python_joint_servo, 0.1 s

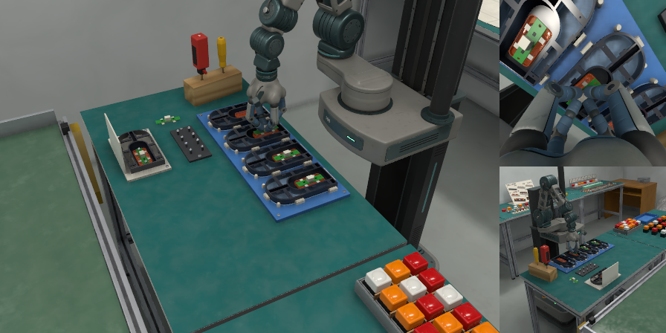R joints 92 -100 12 138 0 30 100, 315 -128 851, 0 0 -100, -3 -100 0, 8, tips 0 -14 156, 16 0 156, 0 13 156, -16 0 156. Torso joints 581. Base. Camera 936 941 1675, -37 -69 -62, -88 47 -1
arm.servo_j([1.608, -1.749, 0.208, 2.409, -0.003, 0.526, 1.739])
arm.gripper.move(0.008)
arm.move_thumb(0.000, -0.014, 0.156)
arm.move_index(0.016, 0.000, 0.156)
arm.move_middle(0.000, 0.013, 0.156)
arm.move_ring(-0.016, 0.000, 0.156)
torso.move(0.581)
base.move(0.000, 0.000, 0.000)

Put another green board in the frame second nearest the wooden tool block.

arm.servo_j([1.604, -1.746, 0.239, 2.416, -0.003, 0.486, 1.739])
arm.gripper.move(0.000)
arm.move_thumb(0.000, -0.007, 0.152)
arm.move_index(0.003, 0.000, 0.150)
arm.move_middle(0.000, 0.002, 0.150)
arm.move_ring(-0.003, 0.000, 0.150)
